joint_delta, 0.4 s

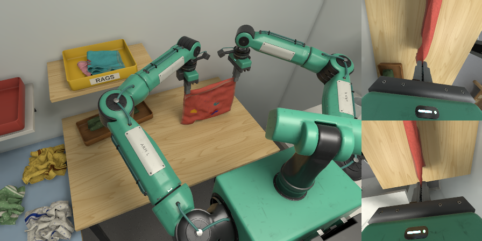R joints 107 40 -90 90 103 -101 -38, 624 -220 232, 0 0 -100, 100 -1 0, 3. L joints 111 16 -96 79 110 -94 -27, 628 23 234, 0 0 -100, -100 -1 0, 2. Torso joints 615. Base. Camera -93 360 921, 62 -26 -74, -39 -92 1

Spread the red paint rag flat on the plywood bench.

R496530485568502526534501 L498521487572500531543498 T499 B500500500
